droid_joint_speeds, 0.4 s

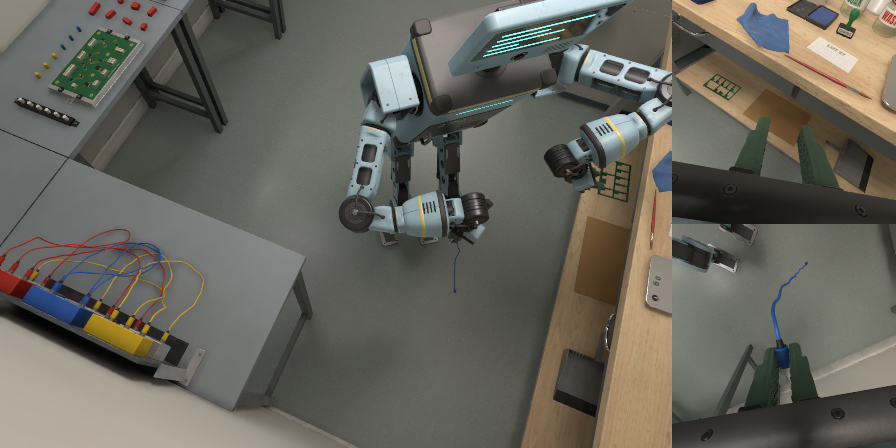R joints 89 35 -72 117 75 -102 133, 415 -129 923, 0 0 -100, 83 56 0, 12. L joints 135 37 -126 132 76 -115 -15, 390 327 1007, 21 79 -58, 97 -26 -1, 30. Torso joints 445. Base. Camera 769 -610 2174, -37 11 -92, 29 96 0

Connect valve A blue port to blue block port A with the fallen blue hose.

[0.00, 0.00, 0.00, 0.01, 0.00, 0.00, 0.01, 1.00, 0.00, 0.00, 0.00, 0.01, 0.00, 0.00, 0.01, 0.72, 0.000, 0.250, -0.136, -0.615]
